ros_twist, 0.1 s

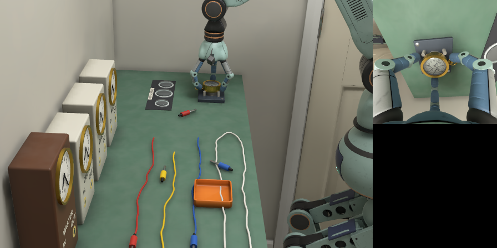R 458 27 42, 0 0 -100, 93 -36 0, 66, tips 0 -41 144, 35 20 143, -36 20 144. Base. Camera 138 1488 678, 23 -86 -46, -96 -28 3

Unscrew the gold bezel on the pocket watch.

twist: {linear: {x: 0.000, y: 0.000, z: 0.000}, angular: {x: 0.01, y: 0.00, z: -2.02}}
gripper: {position: 0.066}
thumb: {thumb_x: 0.000, thumb_y: 0.000, thumb_z: 0.000}
index: {index_x: 0.000, index_y: 0.000, index_z: 0.000}
middle: {middle_x: 0.000, middle_y: 0.000, middle_z: 0.000}
cmd_vel: {linear: {x: 0.000, y: 0.000}, angular: {z: 0.00}}
